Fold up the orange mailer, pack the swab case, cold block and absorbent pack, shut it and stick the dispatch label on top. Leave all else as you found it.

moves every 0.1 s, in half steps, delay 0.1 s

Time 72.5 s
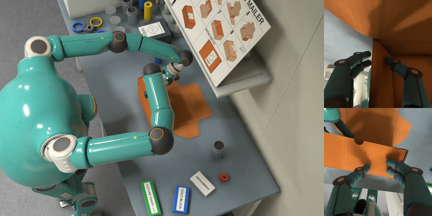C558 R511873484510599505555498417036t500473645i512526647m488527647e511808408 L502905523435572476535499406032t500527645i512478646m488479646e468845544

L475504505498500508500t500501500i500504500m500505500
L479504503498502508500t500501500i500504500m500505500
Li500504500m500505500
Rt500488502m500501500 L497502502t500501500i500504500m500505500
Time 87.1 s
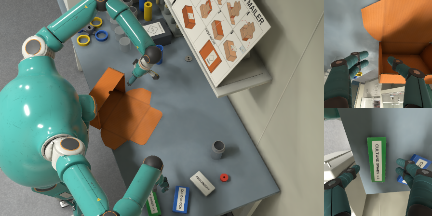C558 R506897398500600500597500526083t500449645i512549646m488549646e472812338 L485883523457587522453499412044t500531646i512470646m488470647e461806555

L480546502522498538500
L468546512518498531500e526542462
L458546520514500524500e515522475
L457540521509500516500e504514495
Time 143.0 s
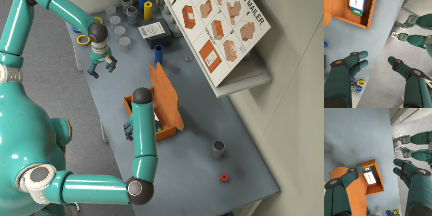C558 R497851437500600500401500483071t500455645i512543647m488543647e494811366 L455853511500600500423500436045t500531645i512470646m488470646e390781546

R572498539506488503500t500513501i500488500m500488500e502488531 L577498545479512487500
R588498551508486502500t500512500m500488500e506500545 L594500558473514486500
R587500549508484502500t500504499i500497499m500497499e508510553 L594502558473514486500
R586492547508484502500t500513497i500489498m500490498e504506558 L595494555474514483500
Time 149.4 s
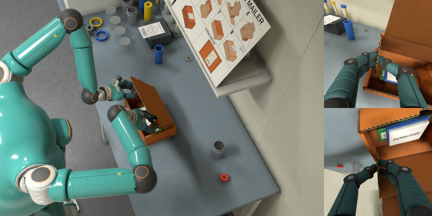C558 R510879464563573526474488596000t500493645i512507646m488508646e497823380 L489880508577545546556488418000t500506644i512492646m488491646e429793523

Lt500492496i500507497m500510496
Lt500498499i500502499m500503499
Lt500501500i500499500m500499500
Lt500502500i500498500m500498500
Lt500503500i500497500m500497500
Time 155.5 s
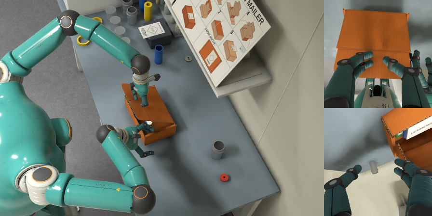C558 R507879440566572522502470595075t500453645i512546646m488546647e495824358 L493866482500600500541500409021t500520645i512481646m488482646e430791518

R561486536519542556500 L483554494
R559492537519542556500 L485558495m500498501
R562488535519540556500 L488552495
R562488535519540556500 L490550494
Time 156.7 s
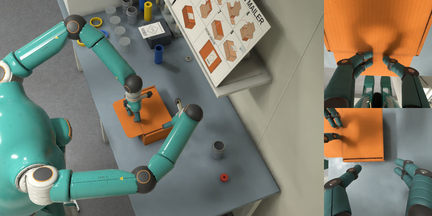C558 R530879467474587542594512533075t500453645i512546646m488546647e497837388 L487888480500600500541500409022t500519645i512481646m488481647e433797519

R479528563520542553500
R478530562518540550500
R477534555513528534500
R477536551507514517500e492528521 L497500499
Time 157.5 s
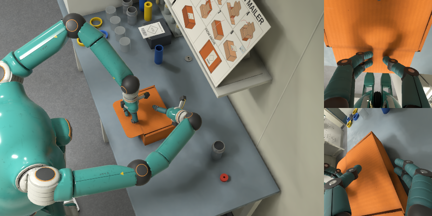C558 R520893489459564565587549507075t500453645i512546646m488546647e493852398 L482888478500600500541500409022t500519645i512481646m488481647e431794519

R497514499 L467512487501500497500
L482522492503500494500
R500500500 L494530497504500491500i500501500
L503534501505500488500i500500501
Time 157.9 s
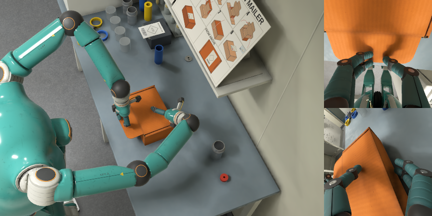C558 R519896489459564565587549508076t500453645i512546646m488546647e492853398 L476891475504600502541500409021t500519645i512481646m488482647e430791518

L514534504505500485500
L520530507505500485500
L515520505
R501498502 L504510502501500497500
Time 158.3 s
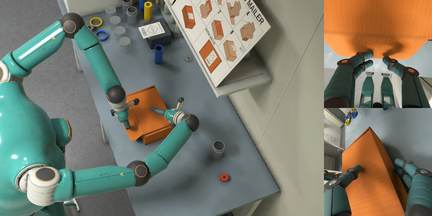C558 R519896489459564565587549507076t500453645i512546646m488546647e492853398 L479896476514599506541500409020t500519645i512483646m488482647e432791515

R503492505495508507500 L483502494i500498502
R505486509490514515500 L463498485i500497502
R508480509488518519500 L457492479499500503500e490476487
R508480509488518519500 L460486475497500506500i500497502
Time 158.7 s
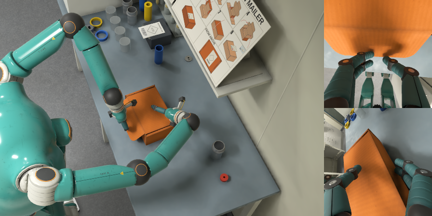C558 R520894490458564565583555500076t500453645i512546646m488547647e492851400 L474896474514599507541500409021t500519645i512482647m488482647e431788513

R505480509489518516500 L467480468491500517500
R505486509489518516500 L477480465489500525500i500499500
R506490506493512511500 L490484478491500519500i500501499
hold
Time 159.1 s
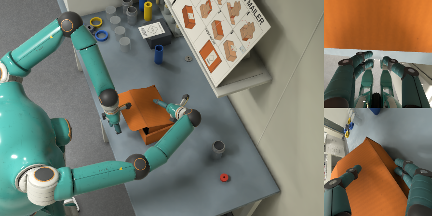C558 R521890492459564565575564484076t500453645i512546646m488547647e492848403 L467892467502600501541500409022t500519645i512480648m488482647e431789515

L499500498i500501499
hold
hold
hold
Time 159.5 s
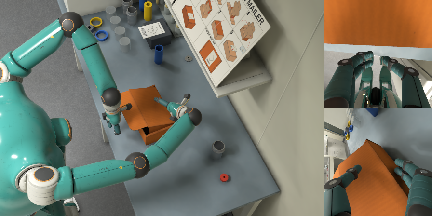C558 R521890492459564565574565484076t500453645i512546646m488546647e492848403 L467892467500600500541500409021t500519645i512482647m488482647e431789515

R500496504 L508474502495500512500
R501494509498500501500 L514448504491500524500
R501494509 L516438504487500529500
L516446504488500528500
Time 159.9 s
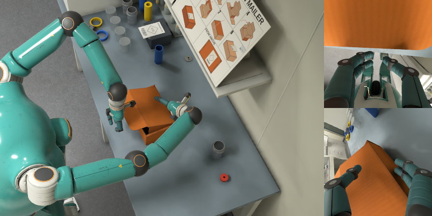C558 R521889494458564564574565483076t500453645i512546646m488546647e491847406 L469883467487599494542500409021t500519645i512481647m488482647e430792519

L522466506492500518500
L523490507
L521504508502500499500
L519508509503500494500
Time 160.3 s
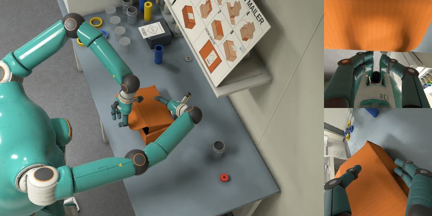C558 R521889494458564564574565483076t500453645i512546646m488546647e491847406 L473879469479597491542500409021t500519645i512481647m488482647e432795519

L522510510502500492500
L525512511502500492500e503498494
L529516513504500491500
Rm500496500 L533516513505500488500
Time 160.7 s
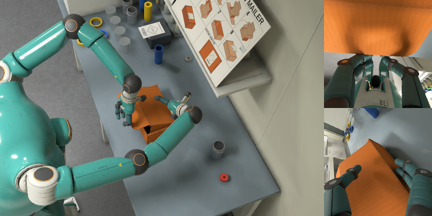C558 R522889494459564565574565483078t500453645i512546646m488550646e491847406 L478882471484599493542500409021t500519645i512481647m488482647e433795518

Rm500495500 L537516515506500487500
Rm500493500 L537516515506502487500
Rm500492500 L537516515505502488500i500502500
Rm500492500 L536516514505502488500
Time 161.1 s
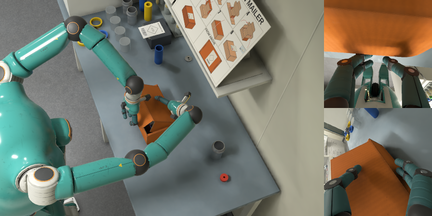C558 R522889494459564565574565483078t500453645i512546646m488549646e491847406 L485885474493600497542500409022t500519645i512480647m488482647e434797517

Rm500492500 L537516515505502488500i500502499
L534512515505502488500
Rm500492500 L522506510
Rt500501501m500492501
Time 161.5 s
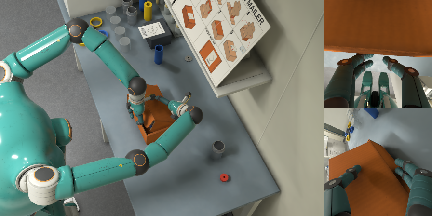C558 R522888494458564565574565483078t500452645i512546646m488547646e491847406 L491888477499600500542500409021t500519645i512482646m488482647e435799516

hold
hold
R497506499501498497500 L503498501502500496500
R498510501 L503500501503502494500i500501500
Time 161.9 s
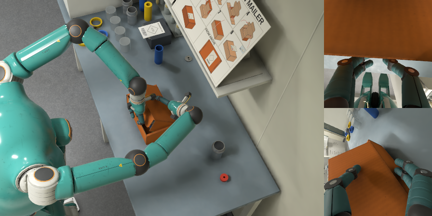C558 R522888494459564565574565484078t500451646i512546646m488545647e491847405 L491888477500600500542500409021t500519645i512482646m488482647e435798516

R499512498502496496500t500503500 L504500502
R499514498503496494500t500504500 L504500502501502495500
R498514497502494492500t500505500m500497499 L504500502503502494500
R498516497502494492500t500507500m500499499 L504498502503502494500
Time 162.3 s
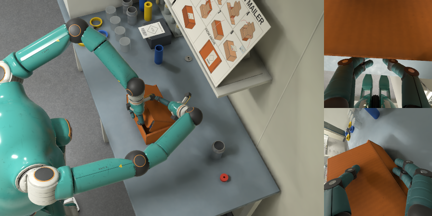C558 R522889493459563566576563487077t500449646i512546646m488541647e491848405 L491889477504600502541500409021t500519645i512482647m488482647e435797516

R497516495502492492500m500501500 L504498502503502494500
R496518493502492492500t500508500m500502500 L501500502504500491500
R497514495502492492500t500507500m500503500 L501500502505500488500
R499512494504492491500m500503500 L500500500506500487500
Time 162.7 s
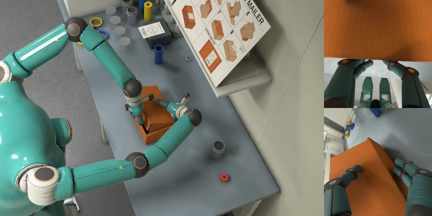C558 R522891493459563566579560491075t500452646i512546646m488543647e491849404 L491889477509600504540500408021t500519645i512482647m488482647e434796515

R497512495504492491500t500506500m500503500 L500500500506500487500
R497514495504492491500 L499500498505500488500
R497514495502492492500t500504500 L500500500505500488500
R498516492502492492500t500503500m500501500 L497500499505500488500i500499500
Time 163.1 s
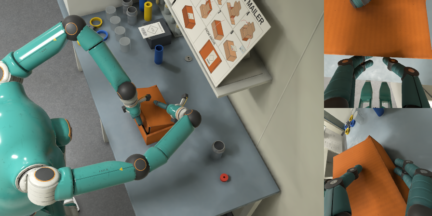C558 R521892492459563566583556498074t500454645i512546646m488545647e492850403 L491889477519598508540500409021t500519645i512482647m488482647e433792514

R498518492504492491500 L486492496i500499500e489472485
R498518492504492491500t500502500 L476482495500500500500e485474497
R498516492504490491500 L484466509496500514500
R497514495504492491500t500501500 L497458527490502527500
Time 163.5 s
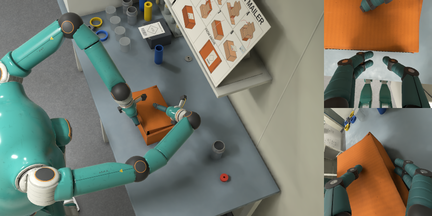C558 R521894491459564566586551504074t500455645i512546646m488546647e491851402 L488885477518598508540500409021t500519645i512481647m488482647e430788514

L510458536488502530500
R499506498501498497500 L517466534487500526500
Rt500501500 L531484526493500516500
Rt500499500 L541506522
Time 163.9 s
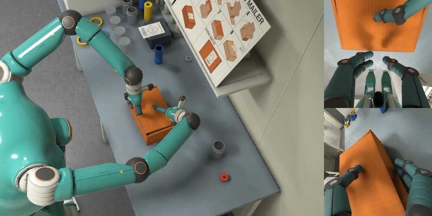C558 R521895491460564566587549506074t500455645i512546646m488546647e491852400 L491879484501600500540500408021t500519645i512481647m488482647e430794520

L530526512
L515536505
R499502498 L505538501
L501536502
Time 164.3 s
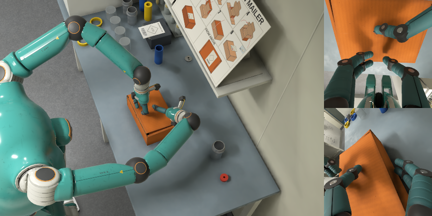C558 R521895491460564566587549506075t500454645i512546646m488546647e491852400 L495885486500600500540500408021t500519645i512481647m488482647e434799519

Rt500499500 L500530500
L499524498
L500516500
hold
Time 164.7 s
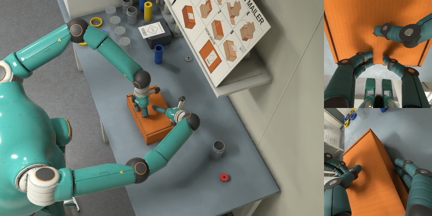C558 R521896491460564565587549506076t500453645i512546646m488546647e491852400 L495890486500600500540500408021t500519645i512481646m488482647e435802519

hold
hold
R509472499t500508500i500491500m500491500 L500478500t500505500i500495500m500496499
R516444500t500512500i500488500m500488500 L499454503500502500500t500506500m500496499e488472500
R520432495495504499500t500512500i500488500m500488500 L492450518507516496500t500504500m500496500
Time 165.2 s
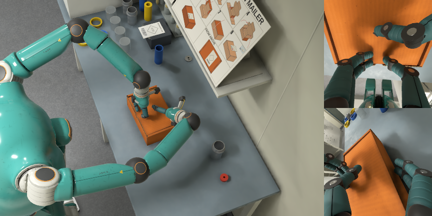C558 R522892491460564565587549506068t500457645i512542646m488542647e492849401 L495887486500600500540500408025t500522645i512479646m488480646e434799519

R515444486485510497500t500512500i500488500m500488500 L482464536517534493500t500501500i500499500
R511458468468524493500t500504500i500497500m500497500e521448453 L474476555525550488500
R507470452453538491500t500512497i500490498m500490498 L469482569530560485500t500499500
R505476441446546490500t500502500i500498500m500498500 L466488576533566485500
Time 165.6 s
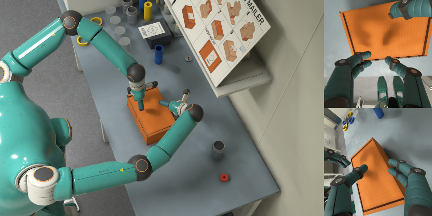C558 R525881487467572561588546493045t500468646i512531647m488531647e495842397 L492880494507599511519509402030t500524645i512477646m488477647e429793522

R506476443444546491500t500511497i500491498m500491498 L466486576533568485500e442460539
R507476445443546489500t500498501i500501501m500501501 L466488576533566485500
R506476448443546489500 L466488576532566484500
R508478447443546489500 L464490577532566484500
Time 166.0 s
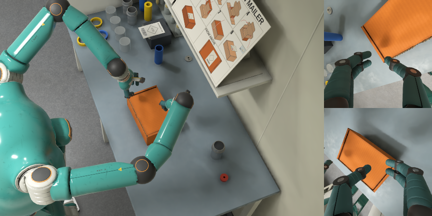C558 R527876473491595529579524444034t500475644i512526646m488526646e496824392 L484877512530591527468537413029t500524645i512477646m488477647e412784534

R508478451446542490500 L466488576532566484500e409516581
R506484471466526494500 L466486576532566484500e393542595
R501494490487510498500 L468488579532566484500e380556591
L472488579532562484500e374556574
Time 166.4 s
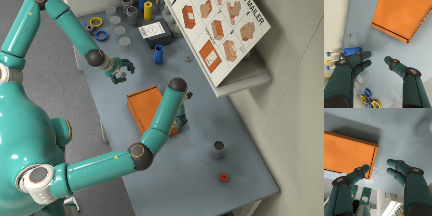C558 R528872464500600501563500422039t500472645i512528647m488528647e494818398 L477874529555579527439560448029t500523645i512477646m488477647e389790552

L479490582529552486500e380560556
L492500593517528490500
L508506604508504493500
L516508606502492496500e478522510
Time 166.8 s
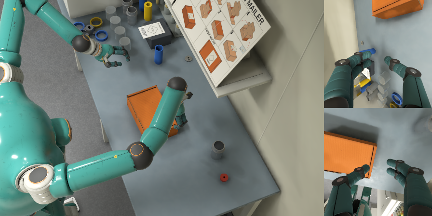C558 R528872464500600500563500422039t500472645i512528647m488528647e494818398 L473873548568570521433571479029t500523645i512477646m488477647e370800560

L518510605501488497500e492522510
L516510606502488496500e499516505
L516510606502490496500e507508505
L516510606502490496500
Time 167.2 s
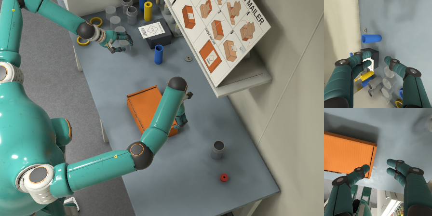C558 R528872464500600500563500422039t500472645i512528647m488528647e494818399 L476875571568568528437573475029t500523645i512477646m488477647e370803562

L518508605501488495500
L518518598501490497500
L524524584501492497500e537524504
L532540558
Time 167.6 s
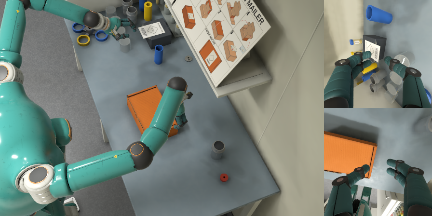C558 R528872464500600500563500422039t500472645i512528647m488528647e494818399 L480878593567566533440575471029t500523645i512477646m488477647e376806562

L533552532
L523534512
L509512504
hold
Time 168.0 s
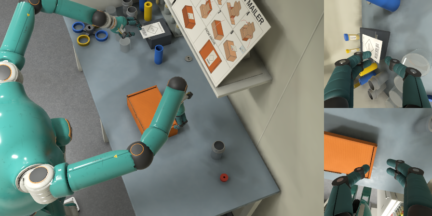C558 R528872464500600500563500422039t500472645i512528647m488528647e494818399 L485886599567566534441575470029t500523645i512477646m488477647e383811562

R500500500
L500502500
L507516505500498500500
L513528511500496500500
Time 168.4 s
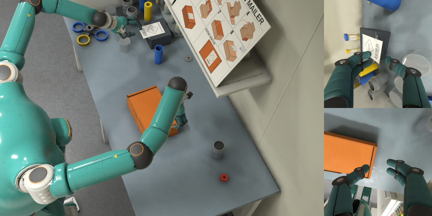C558 R528872464500600500563500422039t500472645i512528647m488528647e494818399 L486886599567566534441575470029t500523645i512477646m488477647e384812562

L519528512
L523516512
L524510509
L522506510
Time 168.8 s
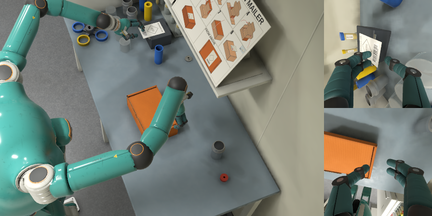C558 R528872464500600500563500422039t500472645i512528647m488528647e494818399 L489891601567566535442575469029t500523645i512477646m488477647e389815562

L515504505
L505500501
hold
hold
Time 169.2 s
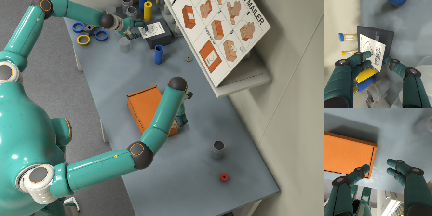C558 R528872464500600500563500422039t500472645i512528647m488528647e494818399 L492892603567566535442575469029t500523645i512477646m488477647e392815561

Lt500491500i500510500m500509500
Lt500486499m500511500
Lt500486499i500511500m500511500
Li500510499m500511499
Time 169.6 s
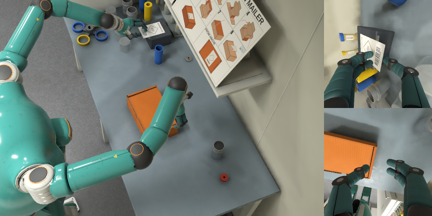C558 R528872464500600500563500422039t500472645i512528647m488528647e494818399 L492892603567566535442575469012t500514645i512485647m488485647e392815561

hold
Lt500498500i500505499
Lt500497500i500504499m500507497
Lt500495499i500505499m500509496
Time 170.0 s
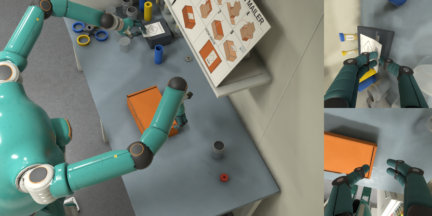C558 R528872464500600500563500422039t500472645i512528647m488528647e494818399 L492892603567566535442575469001t500509645i512492646m488491647e392815561

Lt500494498i500506498m500511494
Lt500492497i500507497m500511494
Lt500491496m500512494
Lt500490494i500507496
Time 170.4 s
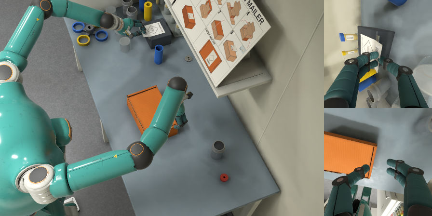C558 R528872464500600500563500422039t500472645i512528647m488528647e494818399 L492892603567566535442575470000t500509646i512494646m488494645e392815561

L500500500
L500486500
L497470499t500498500i500499501m500500501e488488503
L495454499t500497500
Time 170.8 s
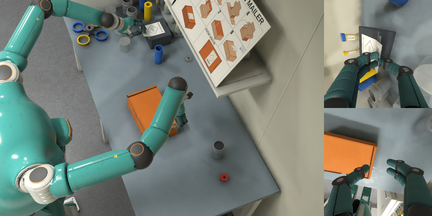C558 R528872464500600500563500422039t500472645i512528647m488528647e494818399 L493890603567566535442575470000t500508645i512494645m488494645e393815561

L494444497m500499502
L494430497t500496499
L490426494t500496498i500501499m500501500
L488426488t500497497m500503498
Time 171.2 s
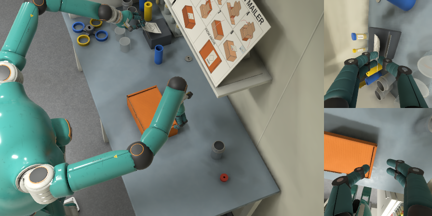C558 R528872464500600500563500422039t500472645i512528647m488528647e494818399 L491875602567566535442575469000t500507645i512493646m488492647e386808561

L488432475
L485448446502500499500
L480462419502500496500
L477474402502498496500
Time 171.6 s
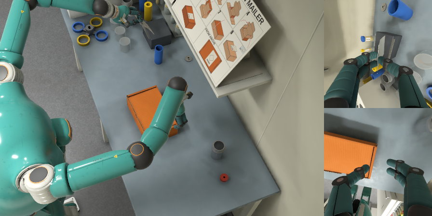C558 R528872464500600500563500422039t500472645i512528647m488528647e494818399 L487863591567565536443576470000t500508644i512492646m488494646e378802560

L478480395502498496500
L486488392502500496500e491488496
L496492391501500495500e510486494
L510496390e533486490
